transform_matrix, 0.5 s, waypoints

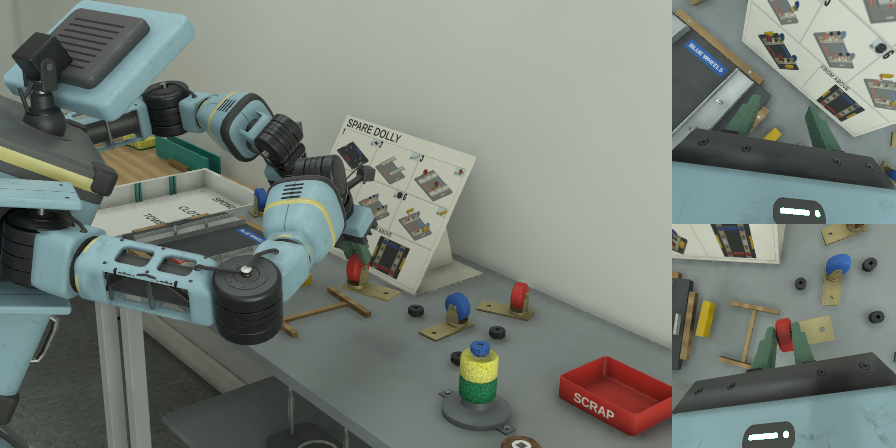R 610 -182 159, 47 30 -83, 55 -84 0, 22. L 629 102 166, 46 43 -78, 68 -73 0, 64. Base. Camera -39 -1637 809, 36 86 -35, 92 -38 0
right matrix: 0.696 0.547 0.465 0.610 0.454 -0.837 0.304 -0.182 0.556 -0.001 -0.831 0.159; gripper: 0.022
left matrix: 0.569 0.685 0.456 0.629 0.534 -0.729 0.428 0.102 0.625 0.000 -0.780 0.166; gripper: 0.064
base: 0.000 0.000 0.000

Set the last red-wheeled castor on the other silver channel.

right matrix: 0.696 0.546 0.467 0.610 0.453 -0.838 0.304 -0.182 0.557 0.000 -0.831 0.160; gripper: 0.000
left matrix: 0.569 0.684 0.456 0.629 0.534 -0.730 0.427 0.102 0.625 0.001 -0.781 0.166
base: 0.022 -0.024 0.000
